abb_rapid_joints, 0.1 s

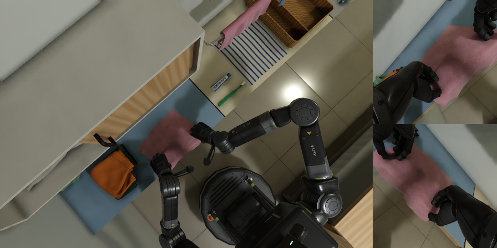R joints 112 31 -118 108 59 -53 77, 523 -73 16, -6 0 -100, 96 27 -6, 22, tips 15 28 125, 21 66 125, 4 65 126, -13 66 122, -27 68 109. L joints 49 20 -31 106 26 -98 26, 543 125 16, -7 2 -100, -98 21 7, 21, tips 15 -28 124, 21 -64 125, 4 -66 125, -13 -66 122, -27 -68 109. Torso joints 187. Base. Camera 508 28 1179, 9 -8 -99, -67 -74 0
T_ROB_R: MoveAbsJ [112.4,30.8,-118.2,108.4,58.8,-52.6,77.3], vmax, fine, tool0;
T_ROB_R: g_MoveTo 22.4;
T_ROB_R: Set_thumb [14.7,27.9,124.6];
T_ROB_R: Set_index [20.9,65.6,125.3];
T_ROB_R: Set_middle [4.2,65.0,125.6];
T_ROB_R: Set_ring [-12.7,65.7,121.8];
T_ROB_R: Set_little [-27.2,68.0,109.2];
T_ROB_L: MoveAbsJ [48.6,19.7,-31.2,106.3,26.0,-97.7,25.7], vmax, fine, tool0;
T_ROB_L: g_MoveTo 21.2;
T_ROB_L: Set_thumb [14.8,-28.4,124.1];
T_ROB_L: Set_index [21.0,-63.6,125.4];
T_ROB_L: Set_middle [3.9,-65.6,125.3];
T_ROB_L: Set_ring [-12.6,-65.8,121.7];
T_ROB_L: Set_little [-27.5,-67.9,109.3];
Set_torso [187.0];
Set_base [0.0,0.0,0.0];

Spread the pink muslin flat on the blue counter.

T_ROB_R: MoveAbsJ [113.0,31.4,-118.5,110.9,57.6,-53.9,80.0], vmax, fine, tool0;
T_ROB_R: g_MoveTo 22.8;
T_ROB_R: Set_thumb [14.9,27.8,124.6];
T_ROB_R: Set_index [21.1,65.3,125.5];
T_ROB_R: Set_middle [4.2,64.9,125.6];
T_ROB_R: Set_ring [-12.8,65.7,121.9];
T_ROB_R: Set_little [-27.0,68.2,109.2];
T_ROB_L: MoveAbsJ [49.5,19.3,-31.2,104.1,26.2,-96.6,24.7], vmax, fine, tool0;
T_ROB_L: g_MoveTo 23.9;
T_ROB_L: Set_index [21.4,-69.9,126.0];
T_ROB_L: Set_middle [3.9,-66.0,125.5];
T_ROB_L: Set_ring [-12.6,-65.9,121.7];
Set_base [0.1,0.1,0.0];
